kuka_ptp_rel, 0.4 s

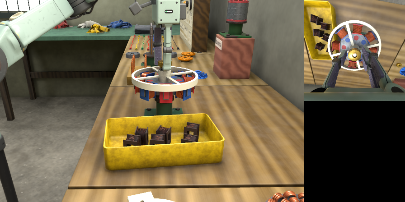R joints -71 109 70 103 66 104 127, 658 122 166, 0 0 -100, -26 97 0, 43. Torso joints 561. Base. Camera 708 -534 328, -12 92 -38, 99 12 -1

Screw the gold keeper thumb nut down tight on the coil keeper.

PTP_REL {A1 -1.32, A2 4.50, A3 3.37, A4 -0.11, A5 -3.27, A6 -3.94, A7 -45.26}
